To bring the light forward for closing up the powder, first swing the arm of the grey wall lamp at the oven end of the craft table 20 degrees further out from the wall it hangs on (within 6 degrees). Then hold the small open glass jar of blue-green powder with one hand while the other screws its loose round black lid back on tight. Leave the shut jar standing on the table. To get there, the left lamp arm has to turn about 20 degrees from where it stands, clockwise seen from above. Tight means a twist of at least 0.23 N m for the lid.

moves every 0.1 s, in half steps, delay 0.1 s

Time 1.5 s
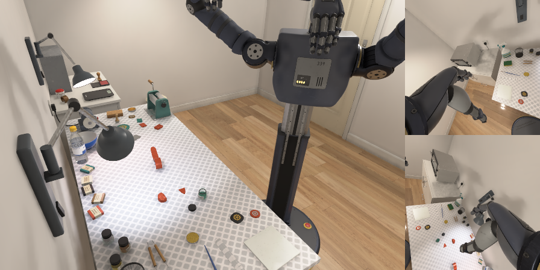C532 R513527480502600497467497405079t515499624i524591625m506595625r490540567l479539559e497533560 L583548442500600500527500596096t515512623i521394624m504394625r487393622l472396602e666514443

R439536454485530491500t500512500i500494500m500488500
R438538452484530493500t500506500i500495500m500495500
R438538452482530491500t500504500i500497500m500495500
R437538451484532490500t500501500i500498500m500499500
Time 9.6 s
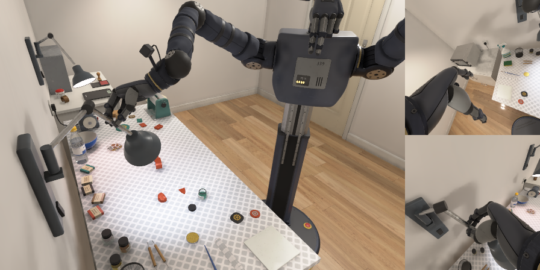C532 R447587399465571439413500550007t515536624i524558625m507558625r490543556l478542551e495536493 L582548442500600500527500596096t515510624i524399625m506396625r490460568l479461560e666514442

R504494502t500498500i500502500m500502500r500499500 L492518499502502506500t500487500i500511500m500512500
R505490506t500497500i499503500m501503500 L490522500502502506500t500489500i500504500m500512500
R509484514t500496499i500504499m500504499 L488526502504504505500t500494500i500504500m500505500
R513474523t500488500i500512499m500512499r500499502l500498503 L484530503504504507500t500495500i500503500m500505500
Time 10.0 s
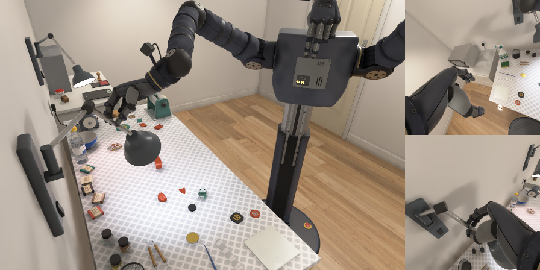C532 R447586400465571439413500550013t515533624i524561625m507561626r490542556l478542551e495535495 L580552442496600502529499596067t515494624i524412626m506412625r490460567l479461559e666516440

R521462535t500483500i500517500m499517500r500499506l500499503 L481534502505504509500t500496500i500502500m500501500r500500499
R527452545500502497500l501498506 L480536504506506511500t500490500i500503500m500504500r500500498l500499498
R533454553499508496500l501499503 L480540504506506511500t500497500i500501500m500502500r500500499l500499500
R541464557501514494500i500502500m500502500r500500502l500500502 L478542502506506511500t500502500m501501500l500500501
